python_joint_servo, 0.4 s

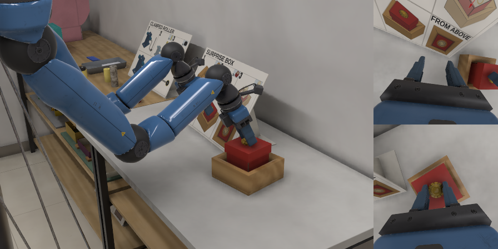R joints -25 31 83 -9 -91 -161, 650 13 134, 42 3 -91, 7 -100 0, 35. L joints 3 15 113 0 -103 -159, 578 239 152, 43 2 -90, 37 -91 16, 54. Torso joints 685. Base. Camera 138 -1230 763, 23 89 -40, 96 -27 -4
right.servo_j([-0.436, 0.546, 1.453, -0.149, -1.585, -2.808])
right.gripper.move(0.035)
left.servo_j([0.049, 0.262, 1.969, 0.003, -1.789, -2.767])
left.gripper.move(0.054)
torso.move(0.685)
base.move(0.000, 0.000, 0.000)

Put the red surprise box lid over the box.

right.servo_j([-0.435, 0.530, 1.432, -0.148, -1.548, -2.805])
right.gripper.move(0.033)
